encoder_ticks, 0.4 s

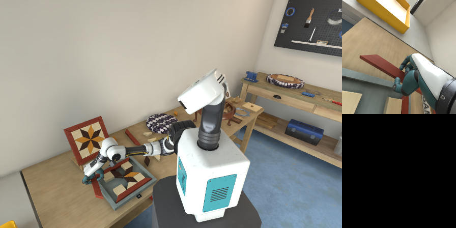R joints -2 42 118 43 -68 0, 434 -338 68, 1 0 -100, 95 32 1, 14, tips 17 26 107, 17 66 108, 6 45 62, -10 42 56, -22 42 51. Torso joints 323. Base. Camera 260 405 884, -25 -84 -48, -97 25 7
2020,2521,3394,2533,1271,2053,14,17,26,107,17,66,108,6,45,62,-10,42,56,-22,42,51,323,0,0,2048

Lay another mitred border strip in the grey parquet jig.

1901,2513,3498,2438,1296,2152,0,18,33,105,18,60,105,6,44,63,-10,43,56,-21,41,52,323,0,0,2048
